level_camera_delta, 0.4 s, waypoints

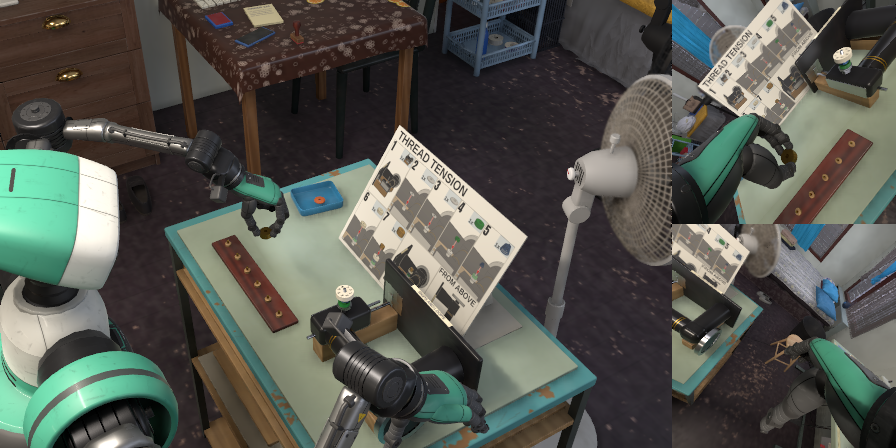R 122 872 614, 0 100 0, 87 0 50, 96, tips 15 -12 123, 21 106 124, 4 106 125, -13 107 122, -28 104 102. L -137 1051 1220, 0 100 0, -98 0 -18, 17, tips 15 -30 124, 24 -61 125, 6 -62 125, -10 -43 56, -22 -42 51. Base. Camera 1222, 0 65 76, 100 0 0

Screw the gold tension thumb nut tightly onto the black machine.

R500500500500500500500 L586465411500500500486t501490497i499506498m500505498r500500500l500500500 B500500500
